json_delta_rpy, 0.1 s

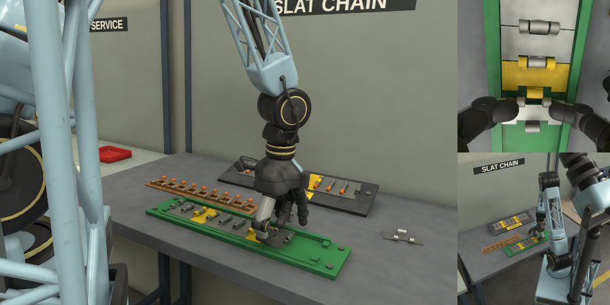R 280 -442 29, 5 -1 -100, 72 -69 5, 34, tips 0 -29 158, 30 95 176, 0 27 160, -30 95 177. Camera -375 -205 394, 95 -19 -26, -19 -98 2

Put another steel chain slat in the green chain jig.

{"arm": {"position": {"x": 1.6, "y": 1.2, "z": -0.8}, "grip": 0.13}}
